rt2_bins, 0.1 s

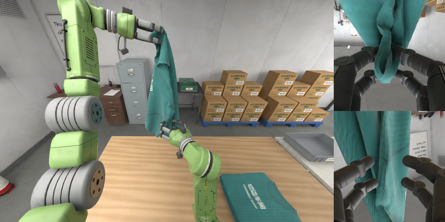R 540 -10 1317, 90 40 -19, -37 92 14, 38, tips 19 -28 146, 18 26 146, -18 25 146, -18 -26 145. L 646 31 1679, 33 -91 -24, 94 34 -1, 1, tips 19 9 144, 18 -8 143, -18 -9 144, -18 7 143. Base. Head 0 33. Camera 124 1 1672, 84 0 -55, 0 -100 0

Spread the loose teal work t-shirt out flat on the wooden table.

0 135 130 126 129 128 128 171 128 127 127 128 127 128 128 127 128 128 129 128 128 128 128 128 128 128 255 128 128 128 128 128 128 128 128 128 128 128 128 128 128 128 128 128
